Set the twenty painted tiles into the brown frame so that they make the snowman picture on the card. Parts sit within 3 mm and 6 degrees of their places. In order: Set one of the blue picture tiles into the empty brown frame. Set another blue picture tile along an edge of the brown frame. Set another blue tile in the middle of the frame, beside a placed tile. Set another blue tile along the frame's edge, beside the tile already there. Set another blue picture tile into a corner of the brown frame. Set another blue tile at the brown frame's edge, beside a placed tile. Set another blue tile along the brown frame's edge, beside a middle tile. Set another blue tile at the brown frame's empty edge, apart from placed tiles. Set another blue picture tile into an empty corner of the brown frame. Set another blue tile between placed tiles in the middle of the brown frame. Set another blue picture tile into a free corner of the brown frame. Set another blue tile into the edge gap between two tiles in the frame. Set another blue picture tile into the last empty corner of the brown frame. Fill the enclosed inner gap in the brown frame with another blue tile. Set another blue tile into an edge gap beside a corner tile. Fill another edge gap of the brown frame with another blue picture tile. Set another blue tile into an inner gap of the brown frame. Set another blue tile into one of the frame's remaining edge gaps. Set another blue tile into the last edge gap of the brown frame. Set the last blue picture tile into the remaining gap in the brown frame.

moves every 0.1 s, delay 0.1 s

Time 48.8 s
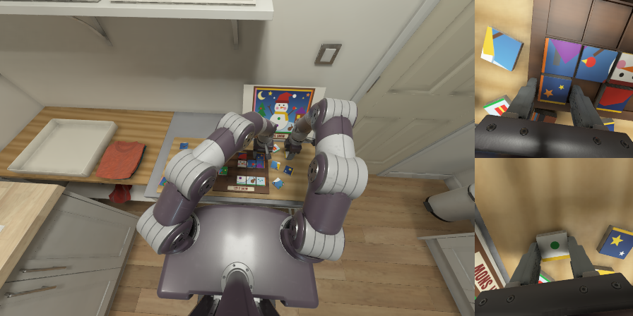C559 R571687368499600500497500400044e563574326 L531686363499600500400499507054e499583320

hold
R499498499500500500492 L499498499
R499494499 L499495499
R498488499500501500500 L497491499500501500500
R489482495500507500500 L488487499501506500500
R477479490500515500500 L476485499501512500500
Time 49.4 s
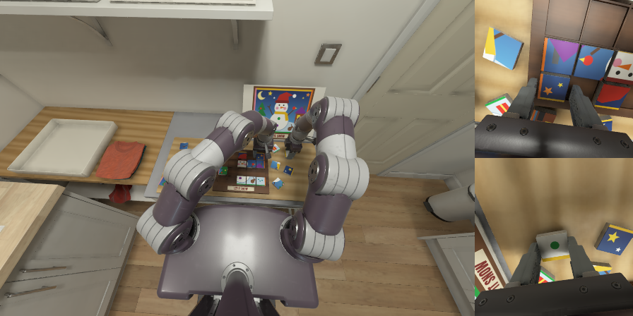C559 R569683367499600500492500400044e561571324 L529683362499600500401499511053e497580320

R462481483500526500500 L460487499500520500500
R450485479500534500500 L448490500499527500500
R444492476499538500500 L442494500500531500500
R443497476499539501500 L441498500500532501500
R443499476500539501500 L441500500500532501500
